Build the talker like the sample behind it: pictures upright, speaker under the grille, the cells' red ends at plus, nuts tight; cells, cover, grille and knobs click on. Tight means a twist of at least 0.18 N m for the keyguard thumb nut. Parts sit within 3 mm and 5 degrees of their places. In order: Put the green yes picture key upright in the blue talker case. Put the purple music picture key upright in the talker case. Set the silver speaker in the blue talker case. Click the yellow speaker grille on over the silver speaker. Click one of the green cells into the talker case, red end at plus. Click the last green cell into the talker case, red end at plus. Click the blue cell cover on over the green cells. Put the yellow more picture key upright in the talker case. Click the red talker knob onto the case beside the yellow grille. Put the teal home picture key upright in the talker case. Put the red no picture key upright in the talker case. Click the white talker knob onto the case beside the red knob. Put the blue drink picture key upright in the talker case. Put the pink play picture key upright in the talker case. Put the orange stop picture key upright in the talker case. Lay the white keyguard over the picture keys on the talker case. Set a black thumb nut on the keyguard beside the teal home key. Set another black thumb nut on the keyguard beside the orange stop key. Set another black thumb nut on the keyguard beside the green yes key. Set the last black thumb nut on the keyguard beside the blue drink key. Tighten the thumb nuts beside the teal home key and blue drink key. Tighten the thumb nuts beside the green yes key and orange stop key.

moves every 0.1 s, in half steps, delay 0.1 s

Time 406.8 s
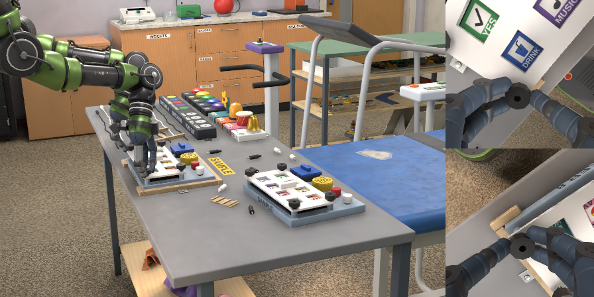C518 R447632617504600508528491596015t500483645i512515646m488517647e385547579 L429632673508600506427510433017t500517645i512483647m488484647e355547672

R496498502500632503500 L496498502500632503500t500486494i500512495m500511496
R496498502500632503500 L497498503500632503500t500488496i500511496m500510497
R497498500502632501500 L497498503502632501500t500489496m500509497
R499498502503632500500 L497498503502630501500t500488496m500510497
R499498502503632500500 L499498502500630500500t500489496m500509497
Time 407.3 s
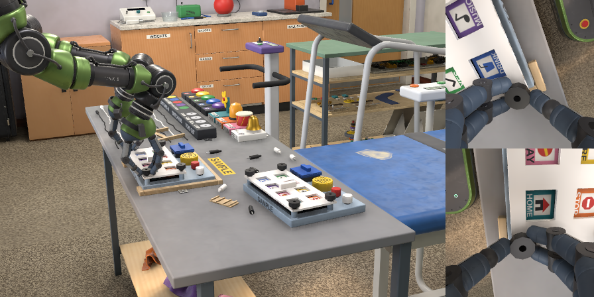C518 R447632618509600502596491528015t500484645i512516646m488517647e389546578 L428632674509600497404509526017t500517645i512483646m488484647e358546669

R499498502503632500500 L499498502500630500500t500487495i500512496m500511496
R499498502503634500500 L500498503501632498500t500486494i500513495m500512495
R499498502503634500500 L502498501501632498500t500484494i500515495m500514495
R500498500503634500500 L500498500501632498500
R500498500503632500500 L500498500501632498500i500515494
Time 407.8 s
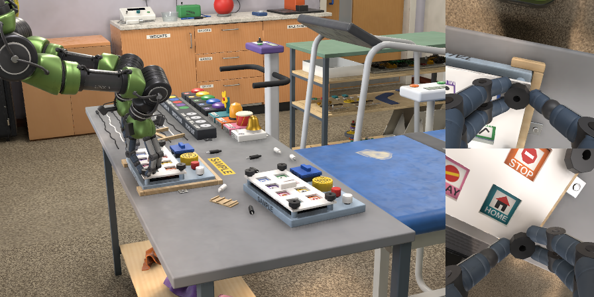C518 R447632619507600493575490435015t500484645i512516646m488517647e383548573 L429632674502600491470509595016t500517645i512483646m488484647e350548668

R500498500503632500500 L501498498501632498500
R501498498501632498500 L501498498501632498500
R500498497501632498500t500516494m500485494 L500498497500630497500
R500498497501632498500 L500500497500628497500
R500498497503618497500 L500498497500616497500
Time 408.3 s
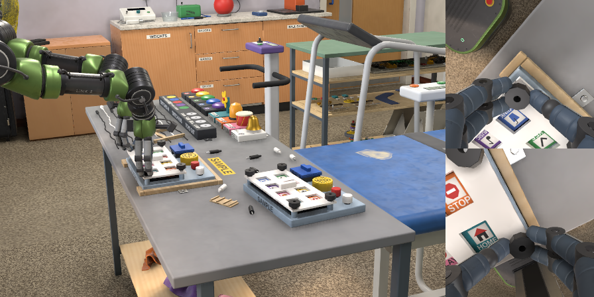C518 R448632619498599490485490402015t500483645i512515646m488517647e373550568 L429632674493600494564509576016t500517645i512484646m488484647e339550669

R498498499501598496500 L500498497500596497500
R500498500501562496500 L498498499500562497500
hold
R499498502501510498500
Rt500512496i500493498m500489496
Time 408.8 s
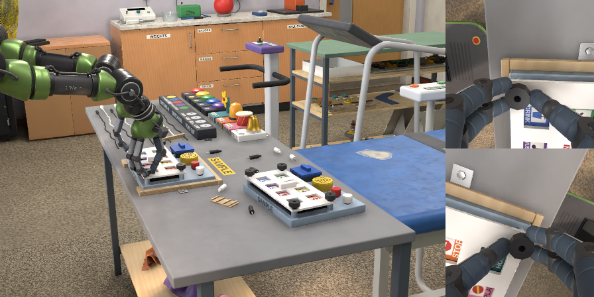C518 R448632618493600494428491431015t500483645i512515646m488517646e369550566 L430632674492600500597508522016t500517645i512484646m488484647e334550669

Rt500511496i500494498 L500498500497500500500
Rt500513495i500492497m500488495
R497498500t500511496i500493498m500489496
Rt500509497i500494498m500491497 Lt500487495i500511496m500510496
R497498500500498500500t500504499i500498499m500497499 L497498500498496499500t500495499i500504499m500504499
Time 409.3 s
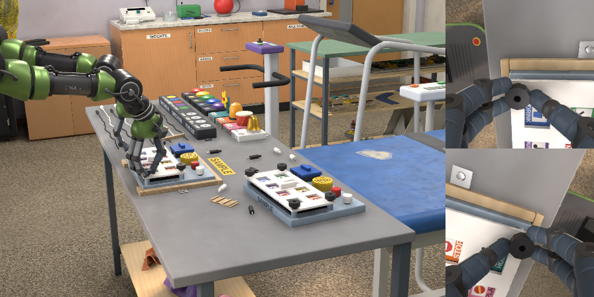C518 R448632618494600494428491431016t500483645i512515646m488517646e369550565 L430632674491600499597509521016t500517645i512484646m488484647e334550669

R497498500500494500500t500499500i500501500m500501500 L497498500498494499500t500501500i500499500m500499500
R496496502498482499500t500498500i500502500m500502500 L497496500498480499500t500502500i500498500m500498500
R496494502498464499500t500497500i500503500m500503500 L499496502498462499500t500503500i500497500m500497500
R496494502500434500500t500496500i500504500m500504500 L497496500497432500500t500503500i500496500m500496500
R497496500500406500500t500495500i500505500m500504500 L497496500498404499500t500505500i500495500m500494500
